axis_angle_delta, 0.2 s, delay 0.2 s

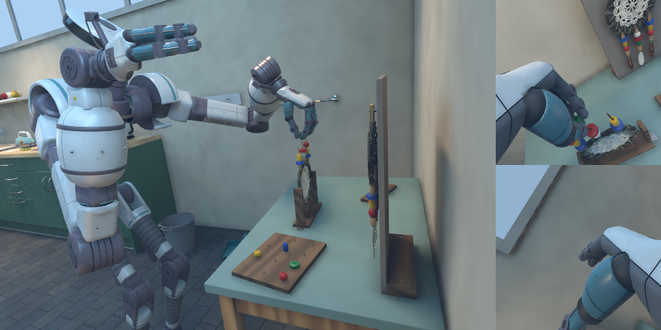R 740 -226 596, 73 68 3, 68 -72 -9, 119, tips 21 -14 152, 30 130 154, 6 130 155. L 690 301 314, 0 0 -100, -99 -16 0, 4, tips 21 -46 153, 33 -70 154, 9 -69 155. Base. Camera 1161 -660 501, -58 77 -25, 81 57 -13

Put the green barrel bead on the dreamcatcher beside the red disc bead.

right position: 0.0 0.0 0.0; thumb: 0.0 0.0 0.0; index: 0.0 0.0 0.0; middle: 0.0 0.0 0.0
left position: 0.0 0.0 -1.0; gripper: 0.0; thumb: 0.0 -1.0 -0.4; index: -0.1 0.6 -0.2; middle: 0.0 0.6 -0.2
base: 0.0 0.0 0.0
